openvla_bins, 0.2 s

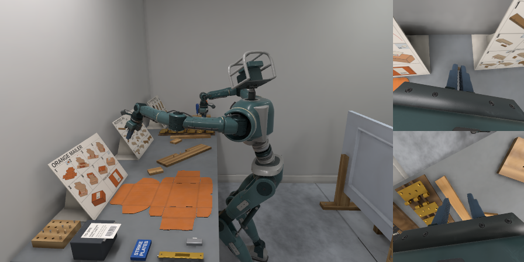R 63 -72 1974, 3 96 29, -26 29 -92, 41. L -411 36 1481, -44 79 42, 34 -29 90, 6. Base. Camera 656, -3 -96 -29

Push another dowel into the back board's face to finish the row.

128 128 128 128 128 128 95 128 128 128 128 128 128 1 133 121 129
